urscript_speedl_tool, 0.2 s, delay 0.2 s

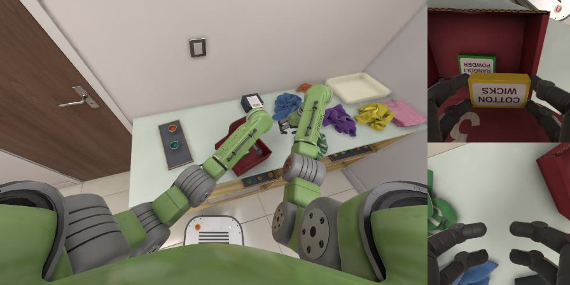R 399 616 467, 0 99 10, -100 0 0, 24, tips 18 -21 131, 18 20 130, -18 20 130, -18 -21 131. L 135 634 371, -10 99 13, -86 -2 -52, 69, tips 18 43 146, 18 -42 147, -18 -42 147, -18 43 146. Base. Head 0 57. Camera 761, 0 84 54, 100 0 0

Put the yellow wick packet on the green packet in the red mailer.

speedl(in_tool([0.000, 0.000, 0.000, 0.00, 0.00, 0.00]), a=5) # right
rq_move(205) # right
set_thumb([0.000, 0.000, 0.000]) # right
set_index([0.000, 0.000, 0.000]) # right
set_middle([0.000, 0.000, 0.000]) # right
set_ring([0.000, 0.000, 0.000]) # right
speedl(in_tool([0.000, -0.014, 0.002, 0.00, 0.00, 0.00]), a=5) # left
rq_move(145) # left
set_thumb([0.000, 0.000, 0.000]) # left
set_index([0.000, 0.000, 0.000]) # left
set_middle([0.000, 0.000, 0.000]) # left
set_ring([0.000, 0.000, 0.000]) # left
set_base([0.000, 0.000, 0.00])
set_head([0.00, 0.00])
